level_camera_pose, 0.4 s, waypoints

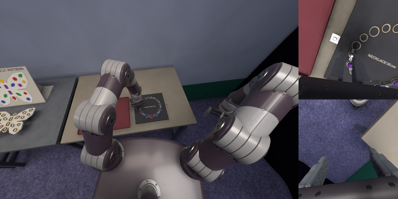R 416 652 284, -1 100 0, -87 0 49, 94. L -87 739 411, -1 100 0, 92 1 40, 21. Base. Camera 790, 0 83 55, 100 0 0
R604663321499600500413500549094 L478685353499600500592501540021 B500500500

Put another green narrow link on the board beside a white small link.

R604663321500600500413500549094 L459683347500600499560501580027
